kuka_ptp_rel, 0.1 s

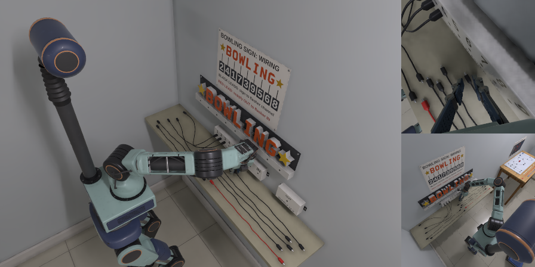R joints 57 67 56 97 -45 43 -58, 555 -75 27, 13 34 -93, 94 -35 0, 27. Torso joints 375. Base. Camera -145 -784 1205, 41 60 -68, 83 -56 1

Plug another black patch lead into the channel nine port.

PTP_REL {A1 -0.25, A2 0.11, A3 -0.16, A4 -0.03, A5 -0.09, A6 -0.19, A7 0.16}
